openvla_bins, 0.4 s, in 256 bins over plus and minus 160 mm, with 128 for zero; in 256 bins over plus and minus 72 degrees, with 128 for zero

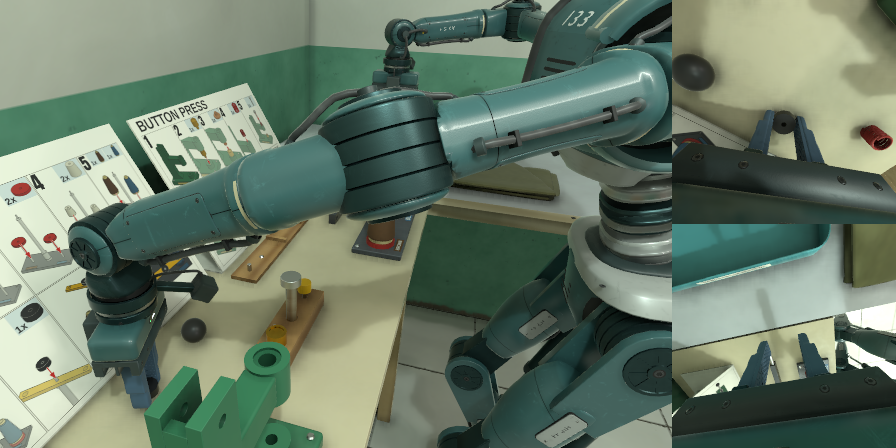R 146 -271 1133, -3 89 45, 96 15 -24, 39. L -236 201 541, -3 89 45, 8 45 -89, 28. Base. Camera 445, 3 -89 -45

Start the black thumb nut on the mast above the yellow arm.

128 128 128 128 128 128 89 139 101 130 128 127 128 1 128 128 128
